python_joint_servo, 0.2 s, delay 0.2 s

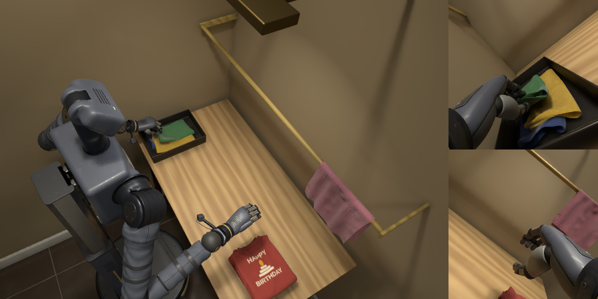R joints -35 23 17 130 30 -21 -1, 426 -333 1022, 64 3 -77, 77 4 64, 46, tips 15 17 124, 21 77 125, 4 77 125, -13 77 121, -28 79 109. L joints -33 35 6 106 52 -12 -20, 409 361 868, 42 -7 -90, -89 14 -43, 0, tips 16 -42 123, 21 -57 126, 4 -57 125, -12 -52 122, -28 -54 109. Torso joints 838. Base. Camera -45 -696 2248, 39 44 -81, 79 -61 4
right.servo_j([-0.614, 0.410, 0.304, 2.262, 0.530, -0.358, -0.026])
right.gripper.move(0.046)
right.move_thumb(0.015, 0.017, 0.124)
right.move_index(0.021, 0.077, 0.125)
right.move_middle(0.004, 0.077, 0.125)
right.move_ring(-0.013, 0.077, 0.121)
right.move_little(-0.028, 0.079, 0.109)
left.servo_j([-0.568, 0.611, 0.104, 1.851, 0.911, -0.217, -0.347])
left.gripper.move(0.000)
left.move_thumb(0.016, -0.042, 0.123)
left.move_index(0.021, -0.057, 0.126)
left.move_middle(0.004, -0.057, 0.125)
left.move_ring(-0.012, -0.052, 0.122)
left.move_little(-0.028, -0.054, 0.109)
torso.move(0.838)
base.move(0.000, 0.000, 0.000)

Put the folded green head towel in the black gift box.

right.servo_j([-0.614, 0.410, 0.305, 2.263, 0.530, -0.359, -0.026])
right.move_ring(-0.013, 0.078, 0.121)
left.servo_j([-0.567, 0.609, 0.112, 1.852, 0.918, -0.244, -0.349])
left.move_thumb(0.017, -0.054, 0.118)
left.move_index(0.020, -0.047, 0.122)
left.move_middle(0.005, -0.054, 0.123)
